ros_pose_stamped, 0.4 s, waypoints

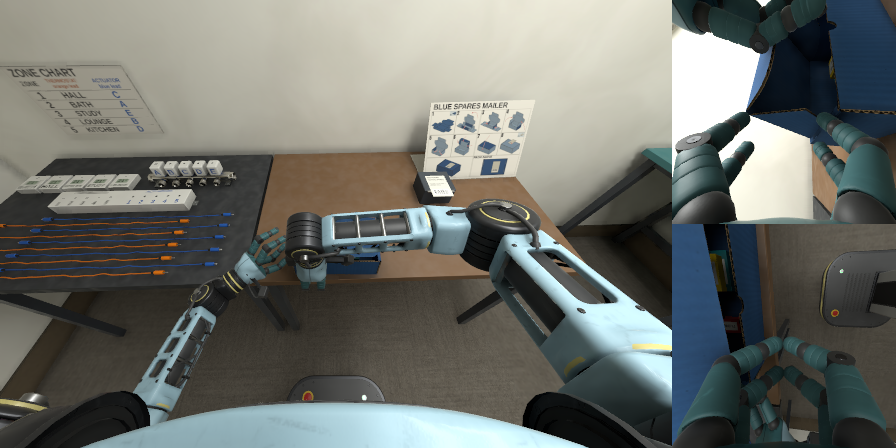R 380 55 937, 14 0 -99, -99 0 -14, 0, tips 19 -9 129, 19 7 129, -19 7 130, -19 -8 130. L 467 150 952, 68 -72 10, 6 -8 -100, 68, tips 19 42 131, 19 -43 131, -19 -42 131, -19 42 131. Base. Head 0 52. Camera 126 2 1473, 62 0 -78, 0 -100 0
right_pose: {position: {x: 0.3800, y: 0.0548, z: 0.9365}, orientation: {x: -0.706, y: 0.705, z: -0.051, w: 0.050}}
right_gripper: {position: 0.0000}
right_thumb: {thumb_x: 0.0188, thumb_y: -0.0089, thumb_z: 0.1293}
right_index: {index_x: 0.0186, index_y: 0.0072, index_z: 0.1289}
right_middle: {middle_x: -0.0186, middle_y: 0.0070, middle_z: 0.1296}
right_ring: {ring_x: -0.0186, ring_y: -0.0077, ring_z: 0.1299}
left_pose: {position: {x: 0.4670, y: 0.1502, z: 0.9518}, orientation: {x: -0.251, y: 0.623, z: -0.690, w: 0.271}}
left_gripper: {position: 0.0682}
left_thumb: {thumb_x: 0.0186, thumb_y: 0.0416, thumb_z: 0.1310}
left_index: {index_x: 0.0186, index_y: -0.0429, index_z: 0.1307}
left_middle: {middle_x: -0.0186, middle_y: -0.0420, middle_z: 0.1311}
left_ring: {ring_x: -0.0186, ring_y: 0.0420, ring_z: 0.1310}
base: {forward: 0.0000, left: 0.0000, turn_left: 0.000}
head: {pan: 0.002, tilt: 0.902}

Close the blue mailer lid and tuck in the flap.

right_pose: {position: {x: 0.3487, y: 0.0542, z: 1.0256}, orientation: {x: -0.702, y: 0.701, z: -0.088, w: 0.089}}
right_gripper: {position: 0.0546}
right_thumb: {thumb_x: 0.0188, thumb_y: -0.0351, thumb_z: 0.1312}
right_index: {index_x: 0.0186, index_y: 0.0347, index_z: 0.1316}
right_middle: {middle_x: -0.0186, middle_y: 0.0351, middle_z: 0.1315}
right_ring: {ring_x: -0.0186, ring_y: -0.0351, ring_z: 0.1318}
left_pose: {position: {x: 0.4670, y: 0.1500, z: 0.9463}, orientation: {x: -0.250, y: 0.627, z: -0.685, w: 0.273}}
left_gripper: {position: 0.0899}
left_thumb: {thumb_x: 0.0195, thumb_y: 0.0634, thumb_z: 0.1272}
left_index: {index_x: 0.0186, index_y: -0.0425, index_z: 0.1307}
left_middle: {middle_x: -0.0186, middle_y: -0.0422, middle_z: 0.1311}
left_ring: {ring_x: -0.0186, ring_y: 0.0422, ring_z: 0.1311}
